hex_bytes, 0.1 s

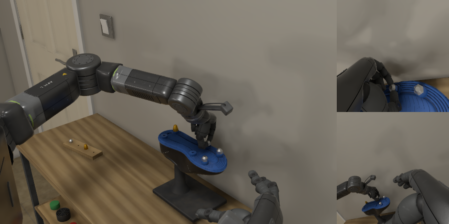R 82 429 559, -44 22 87, 84 -25 48, 96, tips 15 -12 123, 21 106 124, 4 106 125, -13 107 122, -28 104 102. L 78 580 991, -1 100 0, -43 -1 -90, 4, tips 18 -33 106, 18 -60 106, 7 -44 70, -10 -40 61, -21 -40 56. Base. Camera 785, -2 43 90, 100 6 0

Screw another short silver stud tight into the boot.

8018028068008008000008008008008008008008008008008008008008008008008027FA8007FC7F7A69FFF8008008008008008008017FF7E98008007F17F88017F1800800800
